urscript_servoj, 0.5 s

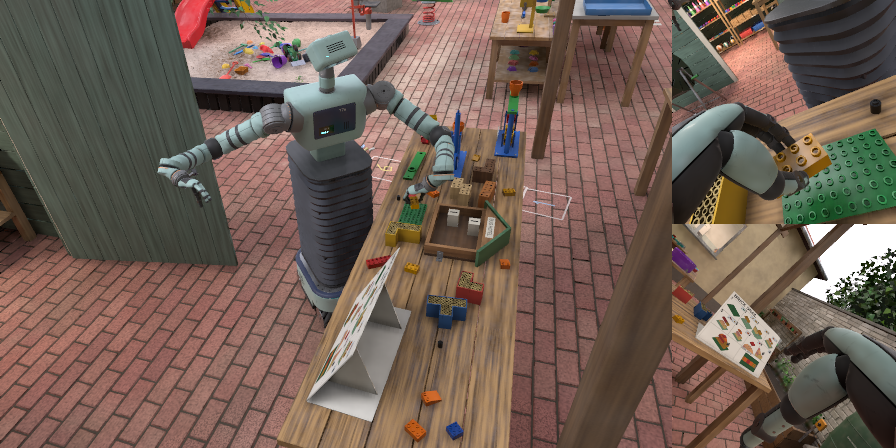R joints -30 53 58 92 151 -78 -43, 298 -600 1003, 57 23 -79, 73 29 61, 81, tips 13 -10 103, 18 89 104, 3 90 105. L joints 53 44 -41 80 143 -123 -26, 438 187 833, -28 13 -95, 42 91 0, 26, tips 13 -20 104, 20 -59 105, 5 -59 105. Torso joints 223. Base. Camera 1854 -663 1946, -76 27 -59, 39 92 -7
servoj([-0.5229, 0.9302, 1.0207, 1.5978, 2.6386, -1.3642, -0.7433]) # right
rq_move(0) # right
set_thumb([0.013, -0.010, 0.103]) # right
set_index([0.018, 0.089, 0.104]) # right
set_middle([0.003, 0.090, 0.105]) # right
servoj([0.9286, 0.7626, -0.7181, 1.3979, 2.4987, -2.1513, -0.4550]) # left
rq_move(172) # left
set_thumb([0.013, -0.020, 0.104]) # left
set_index([0.020, -0.059, 0.105]) # left
set_middle([0.005, -0.059, 0.105]) # left
set_torso([0.223])
set_base([0.000, 0.000, 0.0000])

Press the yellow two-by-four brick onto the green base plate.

servoj([-0.5229, 0.9301, 1.0207, 1.5987, 2.6382, -1.3635, -0.7431]) # right
servoj([0.8986, 0.6717, -0.8026, 1.3628, 2.4591, -2.2555, -0.6050]) # left
rq_move(219) # left
set_thumb([0.015, -0.040, 0.098]) # left
set_index([0.019, -0.049, 0.103]) # left
set_middle([0.005, -0.048, 0.102]) # left
